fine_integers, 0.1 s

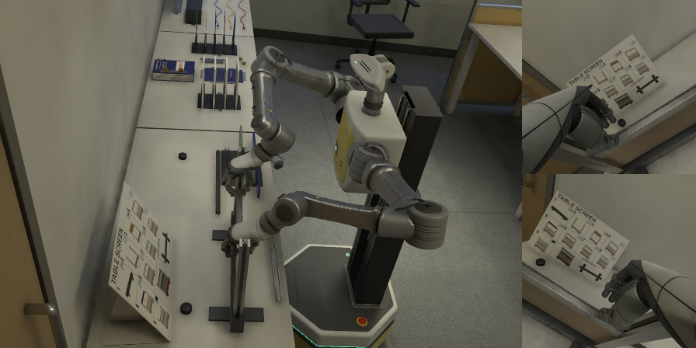R 500 256 249, 4 5 -100, 100 2 4, 19, tips 16 33 134, 26 68 135, 7 68 135, -11 46 61. L 493 516 238, 5 -5 -100, -100 -2 -5, 20, tips 16 -33 134, 26 -69 135, 6 -69 136, -11 -46 61. Base. Camera 555 1536 1317, -8 -79 -61, -100 2 9
50025,25554,24893,-21905,-22433,-916,1874,1570,3302,13376,2571,6804,13537,706,6790,13537,-1086,4625,6140,49289,51648,23837,22400,-21971,1139,1995,1559,-3250,13408,2593,-6864,13538,646,-6866,13577,-1113,-4616,6116,0,0,0

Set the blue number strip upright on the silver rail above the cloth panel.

53981,24517,27177,-22041,-22319,-902,1941,1585,3296,13387,2571,6841,13536,703,6810,13537,-1087,4522,6756,52038,49443,24334,22314,-22101,1016,2046,1581,-3195,13424,2598,-6899,13540,643,-6897,13577,-1112,-4345,6845,12,2,0
